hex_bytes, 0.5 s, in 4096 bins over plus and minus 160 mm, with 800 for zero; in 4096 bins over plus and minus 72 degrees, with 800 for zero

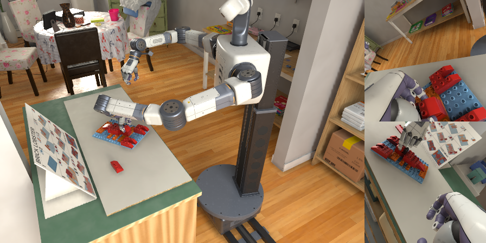R -297 760 1443, 0 100 0, -51 0 -86, 21, tips 17 22 107, 17 72 108, 6 44 74, -10 40 66, -21 39 60. L -286 828 1101, -1 100 1, -41 1 -91, 14, tips 17 -27 123, 16 -67 124, 6 -45 63, -10 -43 56, -22 -42 51. Base. Camera 888, 0 58 81, 100 1 0

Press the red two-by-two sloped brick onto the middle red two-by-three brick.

800800800800800800C728008008008008008008008008008008008008008008007FC8028217D98047FEFFF800800800800800800800800800800800800800800800800800800
